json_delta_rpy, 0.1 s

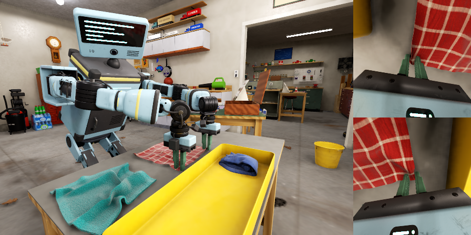R 662 -128 13, -2 0 -100, 100 0 -2, 16. L 665 106 13, -2 -1 -100, -100 4 2, 15. Base. Camera 983 -610 302, -56 81 -18, 83 56 -2

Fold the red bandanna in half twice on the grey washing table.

{"right": {"position": {"x": -1.7, "y": -0.6, "z": -0.9}, "grip": 0.07}, "left": {"position": {"x": -1.5, "y": 0.5, "z": -0.9}, "grip": 0.07}}
